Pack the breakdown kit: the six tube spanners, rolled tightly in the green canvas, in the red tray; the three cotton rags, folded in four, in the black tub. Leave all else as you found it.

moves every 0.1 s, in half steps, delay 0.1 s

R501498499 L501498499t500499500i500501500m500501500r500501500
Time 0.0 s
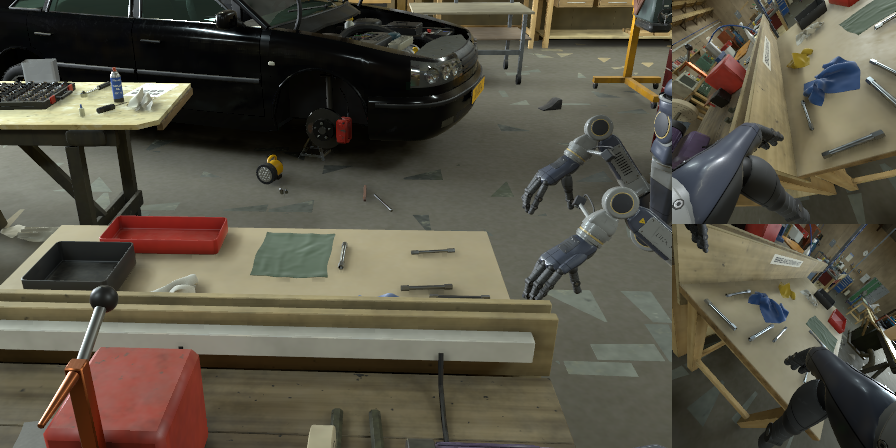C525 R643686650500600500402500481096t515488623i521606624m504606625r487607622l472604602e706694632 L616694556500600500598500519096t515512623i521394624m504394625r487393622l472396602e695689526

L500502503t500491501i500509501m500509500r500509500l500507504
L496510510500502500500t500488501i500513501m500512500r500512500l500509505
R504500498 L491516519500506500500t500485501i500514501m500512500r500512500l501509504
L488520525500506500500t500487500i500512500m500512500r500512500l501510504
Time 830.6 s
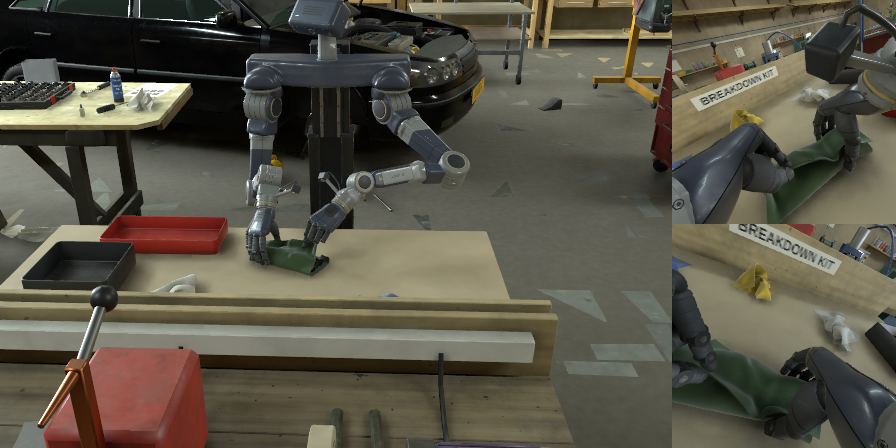C525 R452733676522597488454500411066t513502625i521584625m504584625r487580622l473581610e434723772 L478722672456589496547527584000t514460625i517449626m506455563r490457556l478458551e588685722

Rl499504500
hold
Rr500501500
hold
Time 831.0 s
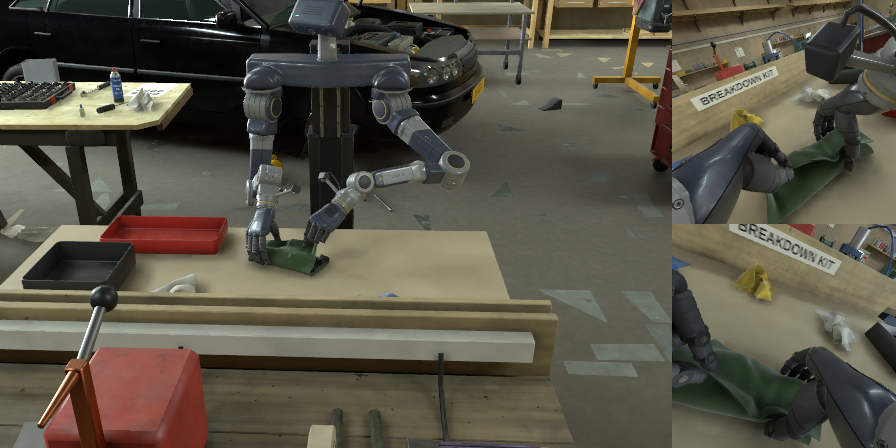C525 R452733676522597488454500411067t513502624i521584625m504584625r487583621l472585610e434723772 L478722672456589496547527584000t514460625i517449626m506455563r490457556l478458551e588685722

hold
R501498501499498499500
R506498500496496499500
R510500498494494497500
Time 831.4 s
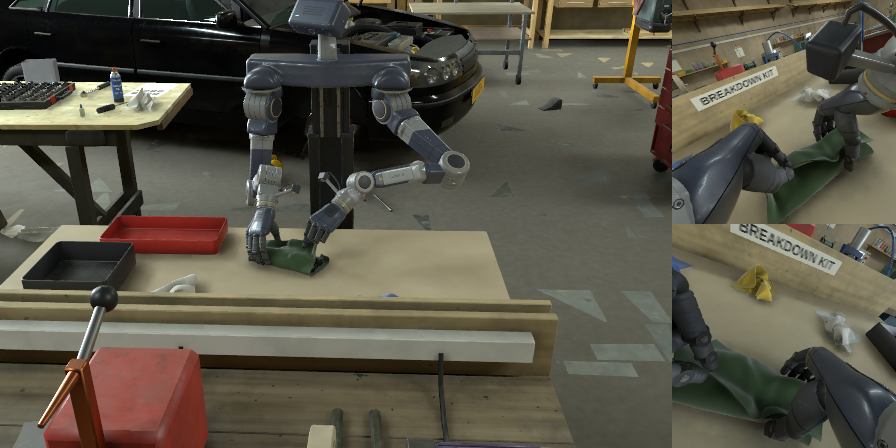C525 R453733676523596487456499410067t513502624i521584625m504584625r487583621l472585610e434723773 L478722672456589496547527584000t514460625i517449626m506455563r490457556l478458551e588685722

R510500498491492498500
R511500497491492498500
R511498497493492499500
R511500497494492500500
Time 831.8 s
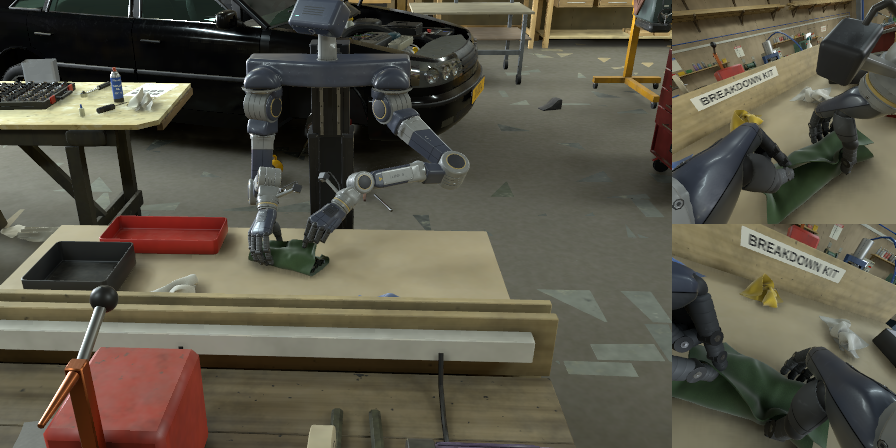C525 R455733675525595483461494408067t512501624i521584625m504584625r487583621l472585610e436723775 L478722672456589496547527584000t514460625i517449626m506455563r490457556l478458551e588685722

R511500497494494500500
R511500497494494500500
R510500498496494499500
R507500498497496500500
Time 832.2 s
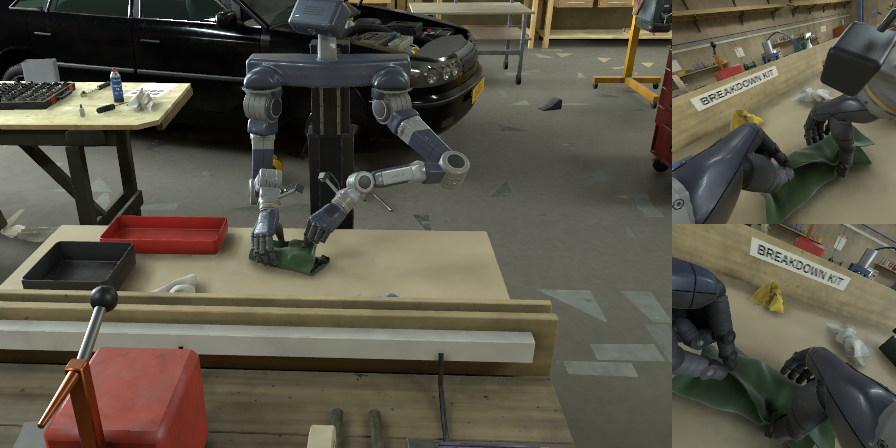C525 R457733674526595481466491406067t512501624i521584625m504584625r487583621l472585610e436723777 L478722672456589496547527584000t514460625i517449626m506455563r490457556l478458551e588685722

R506500500497498500500
hold
hold
hold
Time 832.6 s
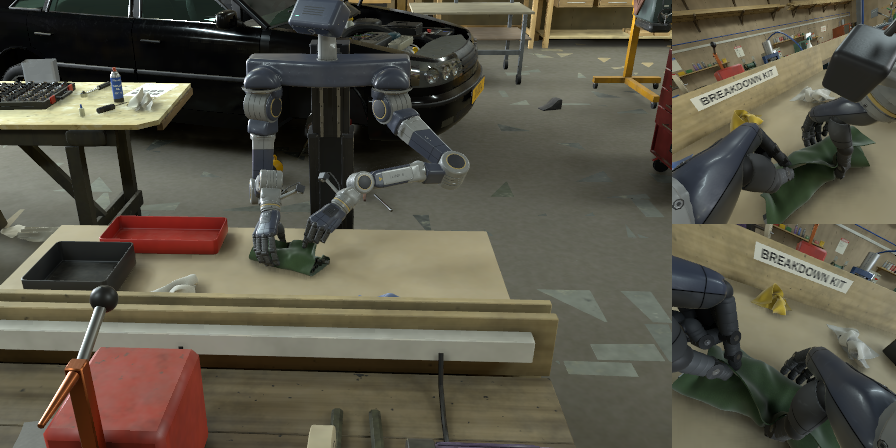C525 R458733674526594480467490406067t512502624i521584625m504584625r487583621l472585610e436723777 L478722672456589496547527584000t514460625i517449626m506455563r490457556l478458551e588685722

Rt500497500i500504500m500503500r500504500l501500500
Rt499496501i500507500m500508500r500508500l502501500
Rt499496500m500508500
Rt499493499i500505500m500506500r500505500l500502500
Rt499491498i500503500l499503499
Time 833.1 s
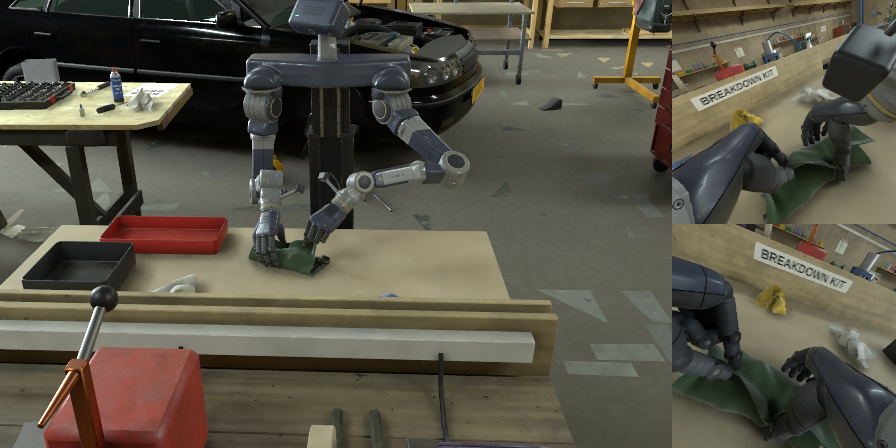C525 R458733673527594480467490406079t511497625i521591625m504591625r487591621l474587610e437723777 L478722672456589496547527584000t514460625i517449626m506455563r490457556l478458551e588685722

Rl499504499
Rl500504499
Rl500502500
Rl500503499
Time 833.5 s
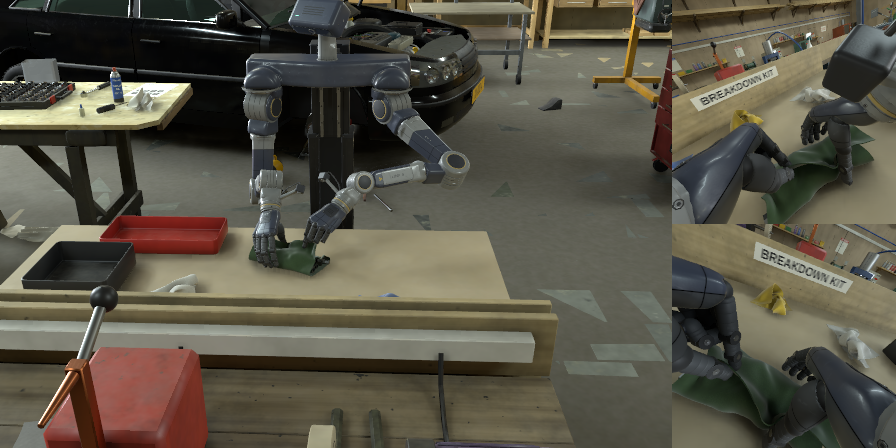C525 R458733674526594480467490406089t510488623i521593625m503593625r487592621l473593608e437723777 L478722672456589496547527584000t514460625i517449626m506455563r490457556l478458551e588685722

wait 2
R503498503503498500500
R507496504506498500500
R513498501
R515498498503500500500
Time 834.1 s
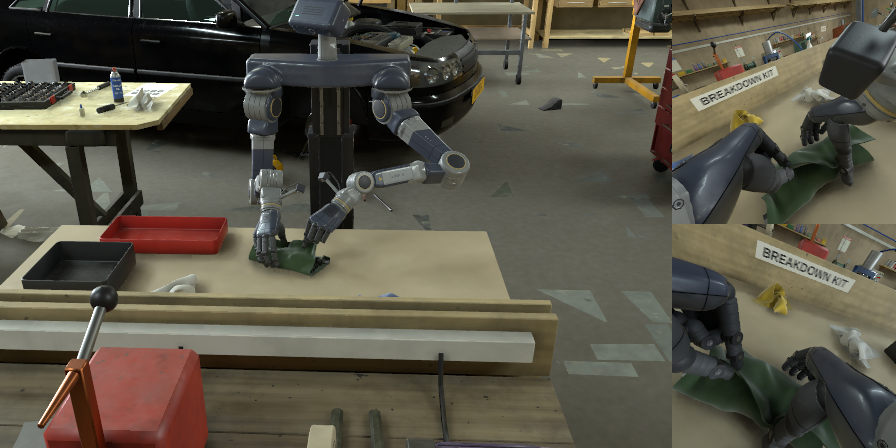C525 R459733674527595483468492406089t510488623i521593625m503593625r487592621l473594607e435723775 L478722672456589496547527584000t514460625i517449626m506455563r490457556l478458551e588685722

R515498498
R514498499
R511500500
R508500500
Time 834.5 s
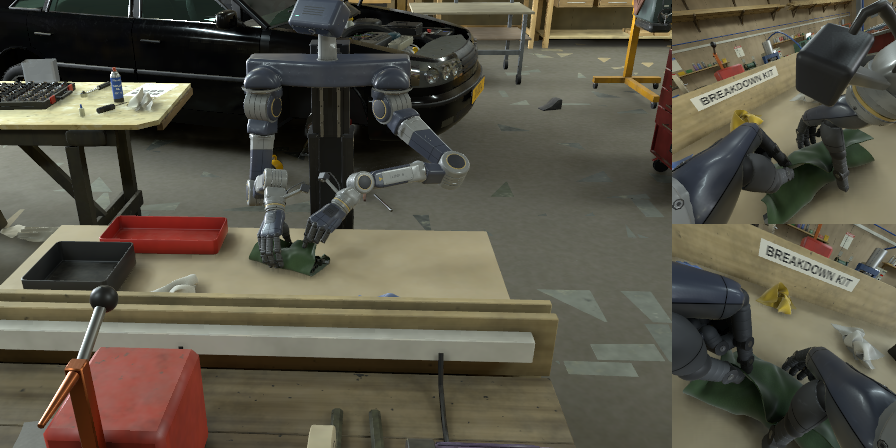C525 R463733673527595484468493406089t510488623i521593625m503593625r487592621l473594607e434723772 L478722672456589496547527584000t514460625i517449626m506455563r490457556l478458551e588685722

hold
hold
R499498501
hold
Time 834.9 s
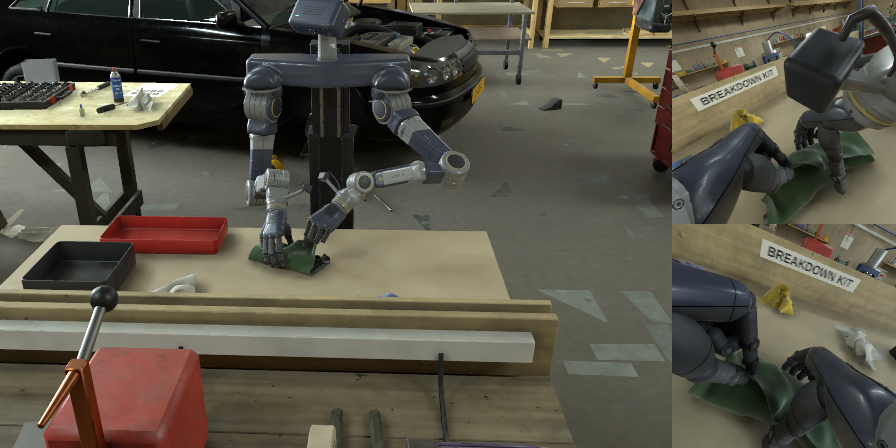C525 R463733673527595484468493406089t510488623i521593625m503593625r487592621l473594607e434723772 L478722672456589496547527584000t514460625i517449626m506455563r490457556l478458551e588685722

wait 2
Rt502506501i500491501m500492500r500491500l496500500
Rl496499501
Rt502507501i500491500m500492500r500491500l496500500
Rt501509501i500491500m500493500r500493500
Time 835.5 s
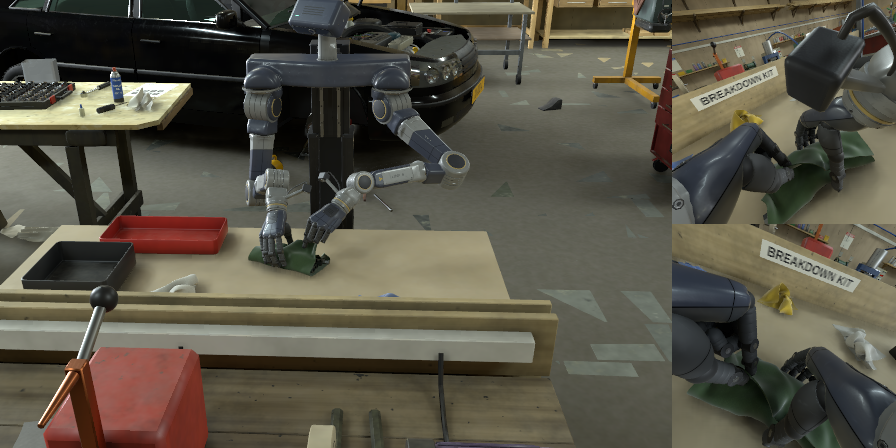C525 R463733673527595484468493406075t512495624i521584626m504585625r487584621l469593608e434723772 L478722672456589496547527584000t514460625i517449626m506455563r490457556l478458551e588685722

Ri500491499m500493500r500493500l500498501
Ri500491499m500493500r500493500l501496501
Rm500494500r500493500
Rm500494500l500499500
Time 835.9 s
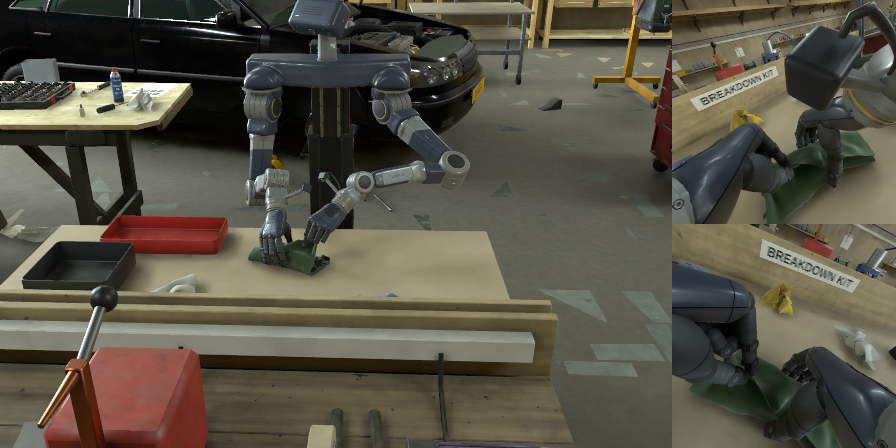C525 R463733673527595484468493406061t513500624i521575625m504577626r487576622l469589609e434723772 L478722672456589496547527584000t514460625i517449626m506455563r490457556l478458551e588685722

Rl501497501
Ri500498500l501496501
Rl501497501
hold
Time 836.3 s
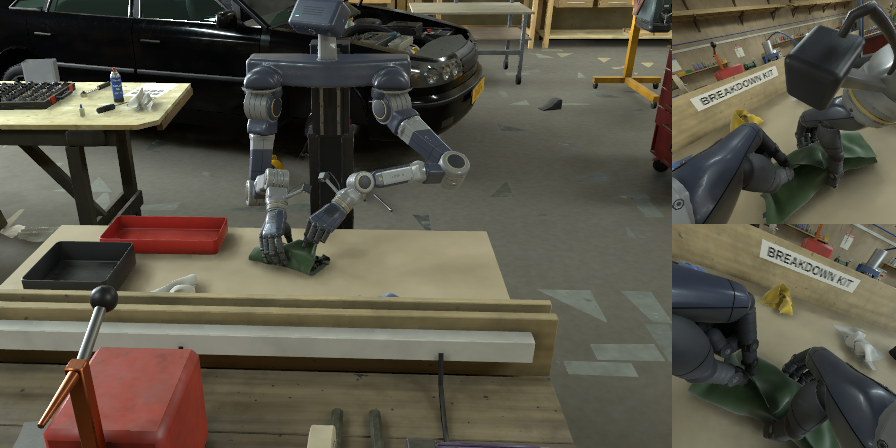C525 R463733673527595484468493406059t513500624i521573625m504575626r487574622l470586610e434723772 L478722672456589496547527584000t514460625i517449626m506455563r490457556l478458551e588685722

hold
Rl500501500
hold
Rl500502499
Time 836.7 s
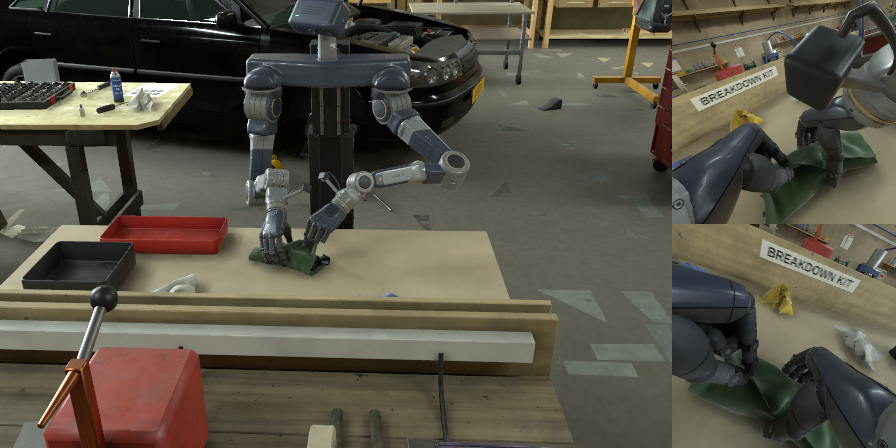C525 R463733673527595484468493406059t513500624i521573625m504575626r487574622l470587610e434723772 L478722672456589496547527584000t514460625i517449626m506455563r490457556l478458551e588685722

Rl499503499
Rl499502499
Rl500499500
hold
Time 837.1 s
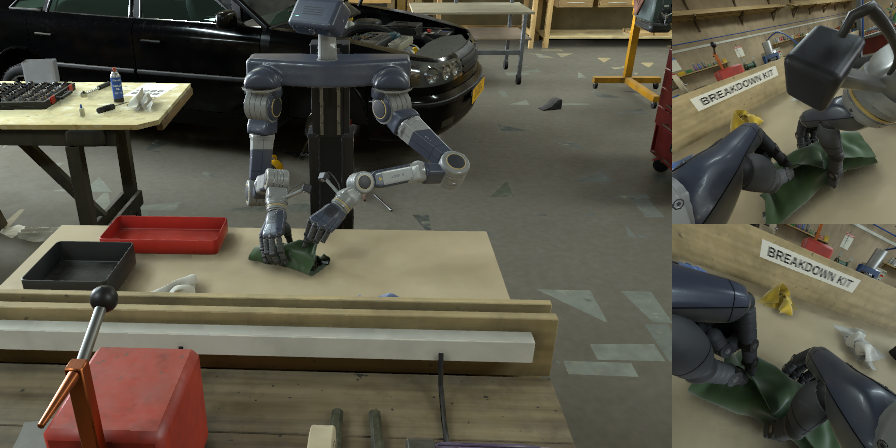C525 R463733673527595484468493406059t513500624i521573625m504575626r487574622l469588609e434723772 L478722672456589496547527584000t514460625i517449626m506455563r490457556l478458551e588685722

Rl501497501
Rl501497500
Rl501498500
hold
Rl501497500
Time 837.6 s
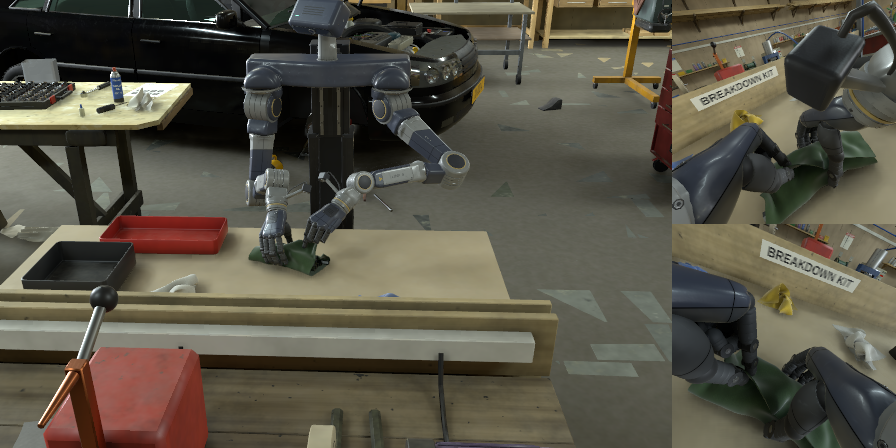C525 R463733673527595484468493406059t513500624i521573625m504575626r487574622l470585610e434723772 L478722672456589496547527584000t514460625i517449626m506455563r490457556l478458551e588685722

hold
Rl501497500
Rl501497500
Rl501497500
Rl501497500
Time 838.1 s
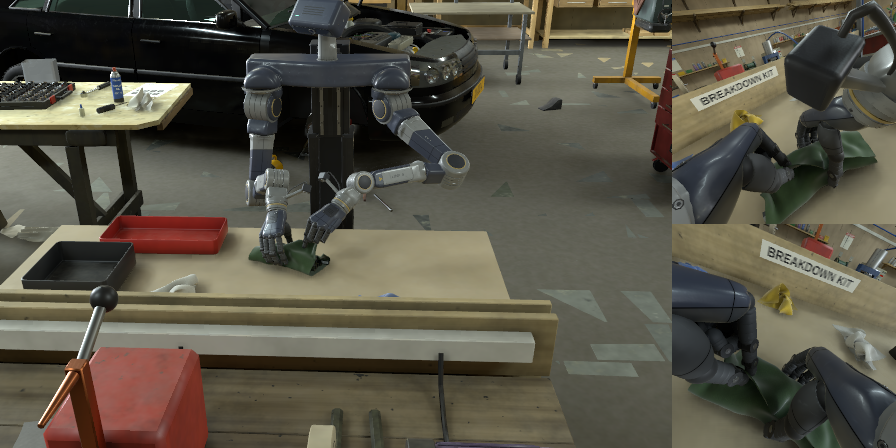C525 R463733673527595484468493406059t513500624i521573625m504575626r487574622l472580610e434723772 L478722672456589496547527584000t514460625i517449626m506455563r490457556l478458551e588685722

Rl500498500
Rl500498500
hold
hold
